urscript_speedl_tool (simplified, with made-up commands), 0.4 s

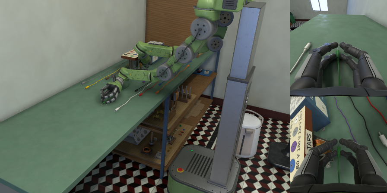R 30 663 1898, 17 67 72, 68 45 -58, 3, tips 18 -10 147, 18 10 147, -18 11 147, -18 -11 147. L -216 714 1405, -43 29 -86, -89 0 45, 2, tips 18 9 147, 18 -9 146, -18 -14 148, -18 11 147. Base. Camera 742, 1 44 90, 100 -3 0

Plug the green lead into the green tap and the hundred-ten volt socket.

right: speedl(in_tool([0.088, 0.042, -0.038, -0.20, -0.17, 0.33]), a=5)
right: rq_move(248)
right: set_thumb([0.000, 0.000, 0.000])
right: set_index([0.000, 0.000, 0.000])
right: set_middle([0.000, 0.000, 0.000])
right: set_ring([0.000, 0.003, -0.002])
left: speedl(in_tool([0.056, -0.071, -0.092, 0.16, -0.29, -0.33]), a=5)
left: rq_move(250)
left: set_thumb([0.000, 0.000, 0.000])
left: set_index([0.000, 0.000, 0.000])
left: set_middle([0.000, 0.009, -0.003])
left: set_ring([0.000, 0.000, 0.000])
set_base([0.000, 0.000, 0.000])
